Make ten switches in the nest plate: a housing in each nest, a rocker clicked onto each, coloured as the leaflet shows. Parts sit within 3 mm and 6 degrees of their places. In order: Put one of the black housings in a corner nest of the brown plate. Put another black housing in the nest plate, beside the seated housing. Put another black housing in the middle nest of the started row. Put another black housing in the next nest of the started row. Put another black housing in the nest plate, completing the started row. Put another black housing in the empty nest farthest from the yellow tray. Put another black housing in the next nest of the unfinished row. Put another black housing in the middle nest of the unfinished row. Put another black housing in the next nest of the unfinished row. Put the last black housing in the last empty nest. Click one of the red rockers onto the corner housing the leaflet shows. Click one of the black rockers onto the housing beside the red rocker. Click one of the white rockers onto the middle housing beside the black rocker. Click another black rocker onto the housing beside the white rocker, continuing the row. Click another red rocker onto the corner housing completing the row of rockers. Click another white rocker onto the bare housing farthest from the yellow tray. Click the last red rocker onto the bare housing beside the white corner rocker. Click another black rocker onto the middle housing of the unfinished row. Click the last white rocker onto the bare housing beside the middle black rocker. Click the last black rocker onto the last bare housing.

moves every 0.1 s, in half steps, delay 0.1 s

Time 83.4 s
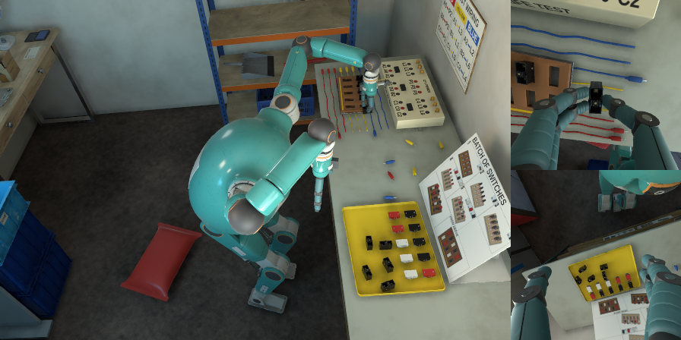C547 R521756462501600500529500596126t500425646i512574647m488574647e469723415 L587819623500600501506501400015t500516645i512484646m488484646e522757654

L506508596503520501500t500496498
L504516565502514499500
L504526534
L502532513t500494499i500504499m500505499
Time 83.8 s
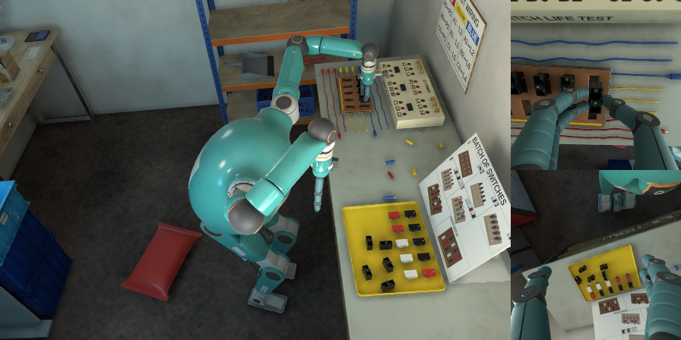C547 R521756462501600500529500596126t500425646i512574647m488574647e469723415 L589821642500600502493502400016t500516645i512484646m488484646e516757656

L500526500t500492498i500506498m500506498
L499516498t500491497i500507498m500507498
Lt500493497i500506498m500506498
L500502500t500495498i500504499m500504499
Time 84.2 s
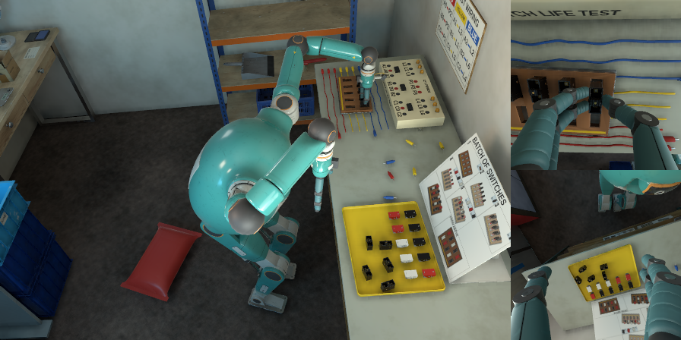C547 R521756462501600500529500596126t500425646i512574647m488574647e469723415 L589826642500600502493502400015t500516645i512484646m488484646e516757656

Lt500497499i500503499m500503499
Lt500498499i500502499m500502499
hold
hold
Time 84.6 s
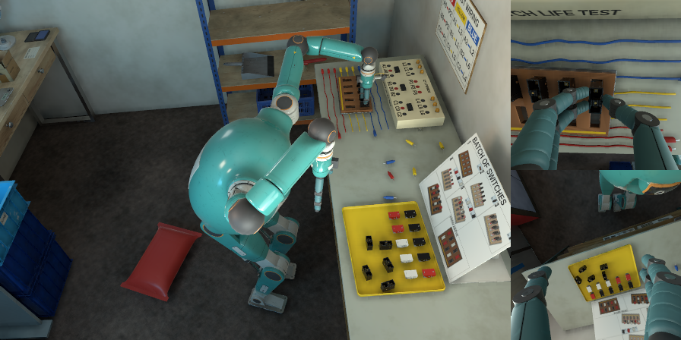C547 R521756462501600500529500596126t500425646i512574647m488574647e469723415 L589826642500600502493502400016t500517645i512484646m488484646e516757656

L500502500t500493498i500505499m500505499
L500504500501502502500t500487495i500509497m500509497
L501506497t500481492i500514495m500515495
L501506497501500502500t500483492m500514494
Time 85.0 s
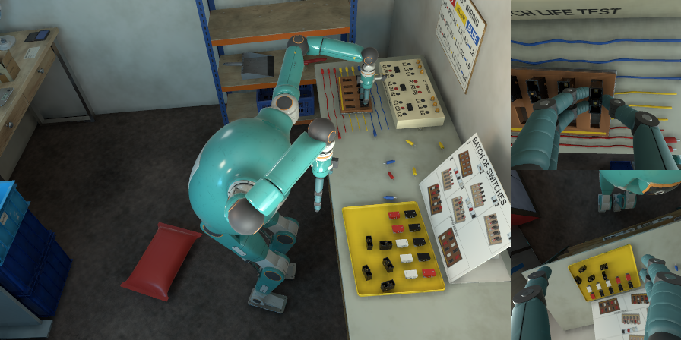C547 R521756462501600500529500596126t500425646i512574647m488574647e469723415 L589826642499600503492503400014t500515645i512484646m488484646e517757656

L500508500t500484493m500514495
L500510500t500486494i500512496m500512496
L500512500t500487495i500511496m500511496
L500512500t500488495
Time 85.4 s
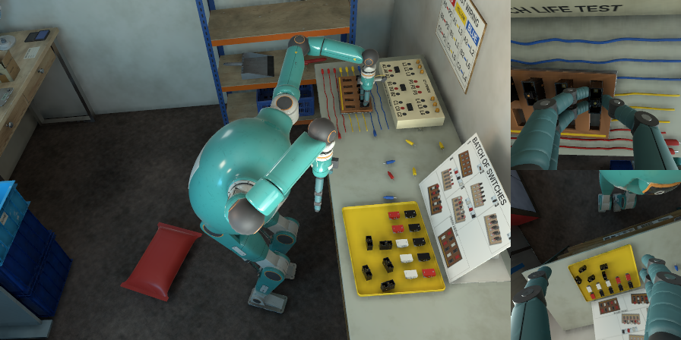C547 R521756462501600500529500596126t500425646i512574647m488574647e469723415 L589828642499600503492503400014t500515645i512484646m488484646e518757655

L500512500i500510496
L500510500t500489495m500510496
L500506500i500510497
Lt500489496i500509497
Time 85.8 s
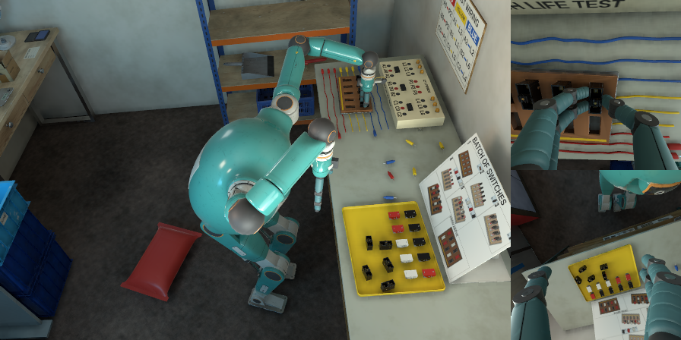C547 R521756462501600500529500596126t500425646i512574647m488574647e469723415 L589831642499600503492503400014t500515645i512484646m488485646e518757655

L500502500t500487495i500510497
Lt500486494i500511496m500511496
Lt500490496i500508497m500508497
Lt500497499i500503499m500503499
L500500500t500501500i500499500m500499500
Lt500502500i500498500m500498500
Lt500503500i500497500m500497500
Lt500504500i500496500m500496500
Lt500507500i500494500m500494500
Li500496500
Li500497500m500497500
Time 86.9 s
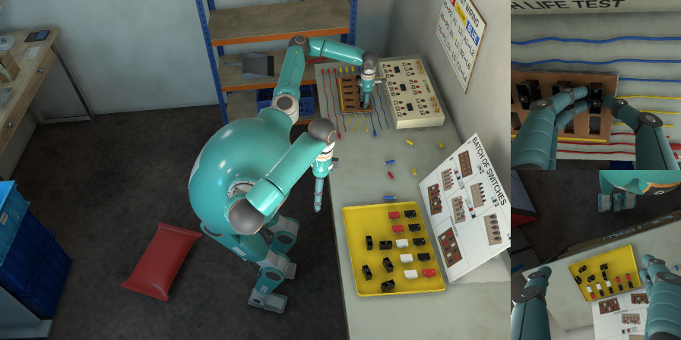C547 R521756462501600500529500596126t500425646i512574647m488574647e469723415 L589831642499600503492503400024t500521645i512479646m488480646e518757655

L500494500m500498500
L500486500e496504502
L501470497e495506503
L499452494e496504502
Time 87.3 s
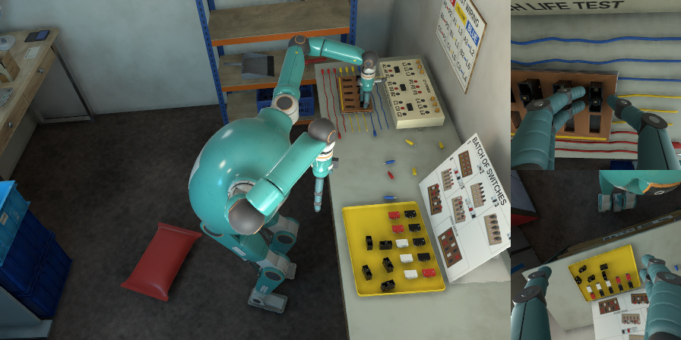C547 R521757462501600500529500596126t500425646i512574647m488574647e469723415 L589829642499600503492503400031t500525645i512477646m488476646e517758656

L498448474
L497460445
L494478413
L494490386
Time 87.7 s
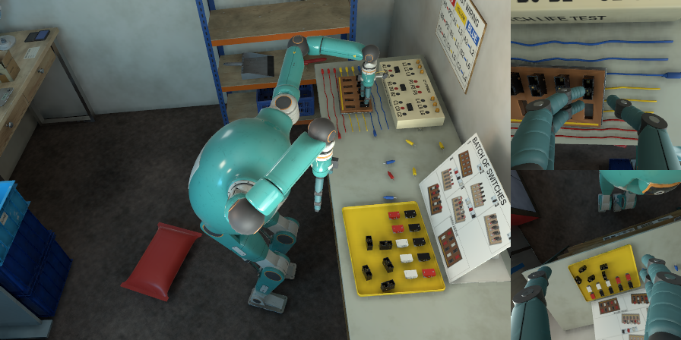C547 R521756462501600500529500596126t500425646i512574647m488574647e469723415 L588820636499600503492503400031t500525645i512477646m488476646e517757656

L492498374498498501500
L491502368
L491502368
L491500365
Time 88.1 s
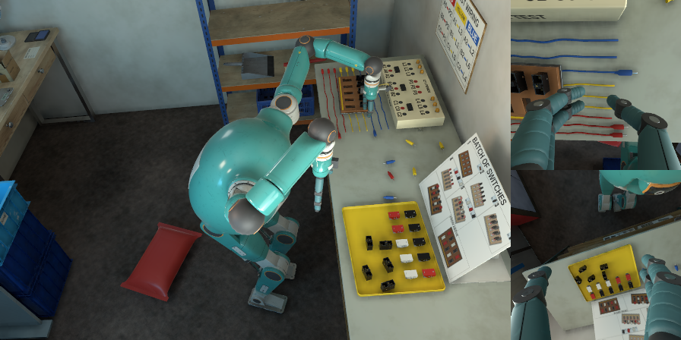C547 R521756462501600500529500596126t500425646i512574647m488574647e469723415 L586819607499600503493503400031t500525645i512477646m488476646e531757651

L491500368498498501500
L491500368e584492444
L491500368e584488432
L492498367497498499500e583490421
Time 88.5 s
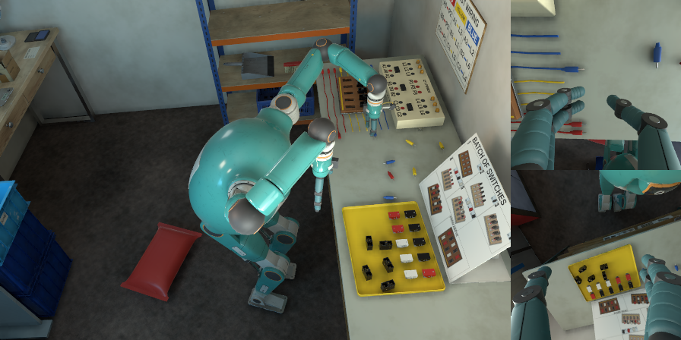C547 R521756462501600500529500596126t500425646i512574647m488574647e469723415 L585819582499600503494503400031t500525645i512477646m488476646e544757643

L491502368e581494412
L490500366
L491500368
L491500368
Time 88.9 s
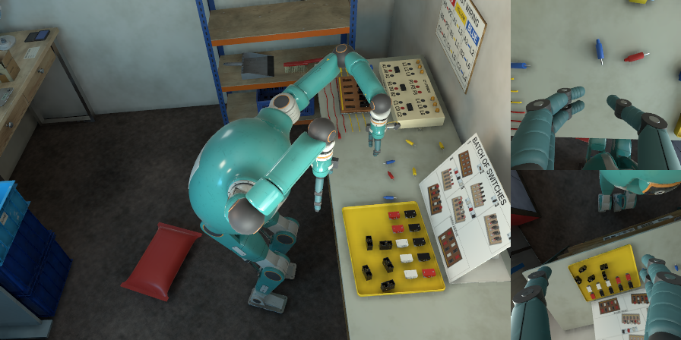C547 R521756462501600500529500596126t500425646i512574647m488574647e469723415 L583819553499600502495502400031t500525645i512477646m488476646e562755623

L491500368497498499500e548496383
L491500368e537496380
L491500368e528500375
L492500369e517500375
